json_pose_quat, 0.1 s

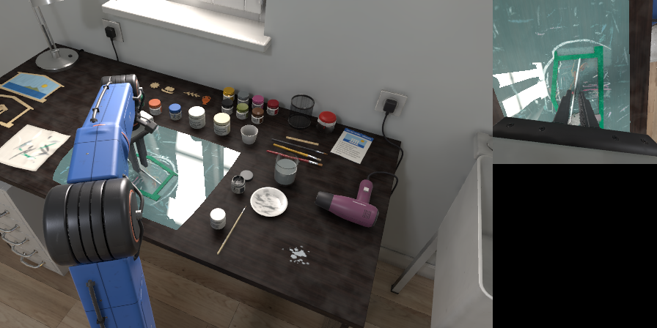R 779 271 29, 0 -1 -100, -96 28 0, 19. Camera 167 -315 881, 64 25 -73, 39 -92 3
{"arm": {"position": [0.779, 0.271, 0.029], "rotation": [0.003, 0.598, -0.801, 0.002], "gripper": 0.019}}

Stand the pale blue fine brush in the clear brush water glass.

{"arm": {"position": [0.780, 0.272, 0.023], "rotation": [0.002, 0.597, -0.802, -0.002], "gripper": 0.017}}
